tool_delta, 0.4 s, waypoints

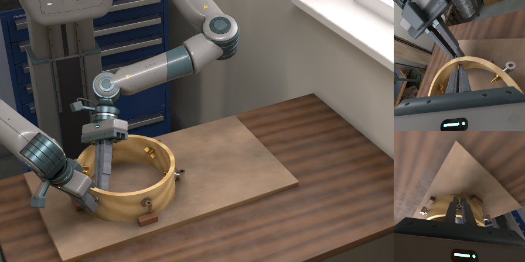R -256 1074 1203, 25 89 38, -84 0 54, 15. L -230 1062 1255, -1 67 -74, -73 50 46, 4. Camera 1152, 0 58 82, 100 -1 0

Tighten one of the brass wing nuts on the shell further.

R502499499500500500512 L499502500499500500516
